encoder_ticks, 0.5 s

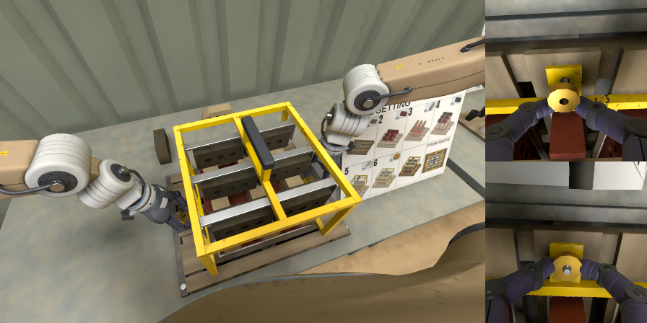R joints 100 49 -126 111 -57 -2 -32, 340 -326 74, 0 7 -100, -100 0 0, 21, tips 0 -18 145, 0 19 145. L joints 88 20 -113 105 -42 -5 -10, 339 46 82, 0 -42 -91, 100 0 0, 14, tips 0 15 144, 0 -16 145. Torso joints 599. Base. Camera 88 -25 610, 57 -19 -80, -31 -95 0
3183,2601,610,3307,1402,2024,1689,21,0,-18,145,0,19,145,3047,2280,761,3240,1568,1995,1937,14,0,15,144,0,-16,145,599,0,0,2048

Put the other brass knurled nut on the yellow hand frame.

3184,2602,610,3307,1401,2023,1689,6,0,11,130,0,-22,121,3033,2279,754,3228,1575,1989,1923,0,0,-10,130,0,23,121,599,0,0,2048
